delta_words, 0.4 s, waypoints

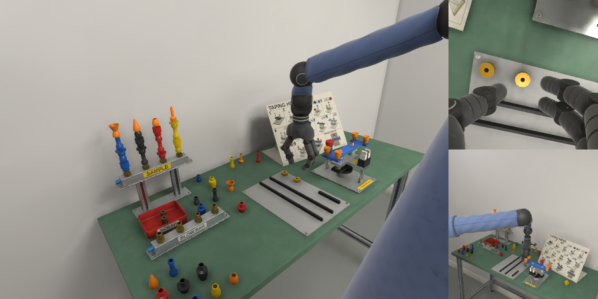R 269 546 952, 1 100 0, 74 -1 -68, 42, tips 0 -33 177, 15 31 178, -15 32 178. Base. Camera 1495, -3 44 90, 100 7 0

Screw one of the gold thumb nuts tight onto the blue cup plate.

R left 6 down 73 near 2 ccw 2 open 1t500500500i500500500m500500500 B500500500
